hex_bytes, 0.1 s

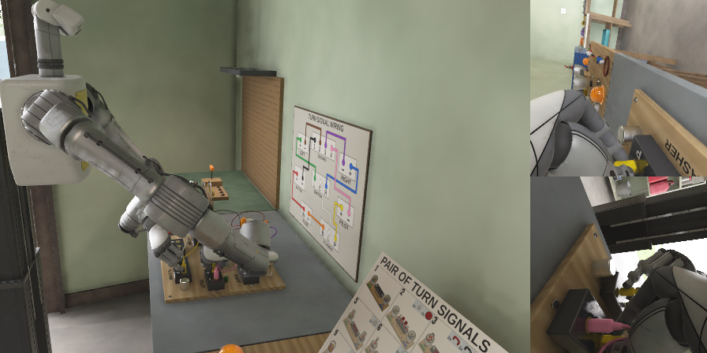R -138 622 1176, -10 74 66, -100 -6 -8, 0, tips 17 39 134, 17 61 135, 7 49 67, -11 46 60. L -238 621 1174, 68 73 2, -10 6 99, 0, tips 17 -38 134, 18 -60 135, 7 -49 68, -11 -46 61. Base. Camera 680, 1 27 96, 100 -3 0

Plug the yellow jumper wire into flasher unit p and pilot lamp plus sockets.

800800800800800800FF28008008008008008008008008008008008007FE800805800800800FFE800800800800800800800800800800800800800800800
